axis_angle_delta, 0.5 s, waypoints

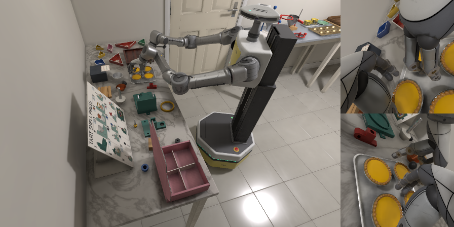R 751 -82 852, 16 -7 -99, 42 91 0, 94, tips 10 -4 134, 26 106 136, 7 106 135, -11 44 71. L 804 38 852, 6 17 -98, -93 36 0, 94, tips 10 4 134, 26 -106 136, 7 -106 135, -11 -44 71. Base. Camera 432 1188 1680, 6 -69 -73, -99 -12 3

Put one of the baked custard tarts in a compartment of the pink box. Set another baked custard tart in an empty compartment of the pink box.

right position: 0.0 -0.1 -2.3; rotation: -0.25 -0.96 0.16 0.1; gripper: 9.4; thumb: 0.0 0.0 0.0; index: 0.0 0.1 0.0; middle: 0.0 0.1 0.0; ring: 0.0 0.0 0.0
left position: 0.0 0.1 -2.2; rotation: -0.41 -0.91 0.03 0.1; gripper: 9.5; thumb: 0.0 0.0 0.0; middle: 0.0 -0.1 0.0; ring: 0.0 0.0 -0.1
base: 0.0 0.0 0.0
